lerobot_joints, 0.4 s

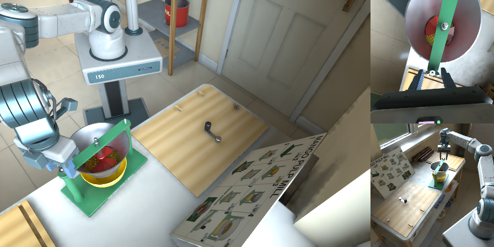R joints 49 71 85 60 109 -95 -128, 672 -221 190, 0 0 -100, 66 75 0, 44. Torso joints 480. Base. Camera 1032 -101 724, -57 32 -76, 39 92 9
{"j1.pos": 49.4, "j2.pos": 71.1, "j3.pos": 84.9, "j4.pos": 60.0, "j5.pos": 108.8, "j6.pos": -95.0, "j7.pos": -128.1, "grip.pos": 40, "t1.pos": 479.9, "forward.pos": 0.0, "left.pos": 0.0, "turn_left.pos": 0.0}

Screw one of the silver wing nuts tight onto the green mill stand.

{"j1.pos": 49.4, "j2.pos": 72.0, "j3.pos": 86.5, "j4.pos": 59.8, "j5.pos": 107.3, "j6.pos": -95.9, "j7.pos": -156.1, "grip.pos": 40, "t1.pos": 479.9, "forward.pos": 0.0, "left.pos": 0.0, "turn_left.pos": 0.0}
